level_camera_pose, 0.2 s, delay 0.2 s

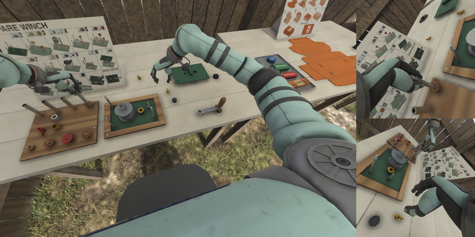R -57 384 418, 0 100 0, -100 0 6, 37, tips 12 14 104, 20 64 105, 5 64 105. L -409 384 342, 0 100 0, -24 0 -97, 5, tips 13 -30 104, 20 -46 105, 6 -49 105. Base. Camera 500, 3 87 50, 100 -4 0
R486596355500600500400500506037t500500500i500500500m500500500 L398596336500600500476500403005t500500500i500500500m500500500 B500500500

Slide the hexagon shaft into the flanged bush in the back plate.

L398591336500600500476500403000t501491497i499505498m500504498
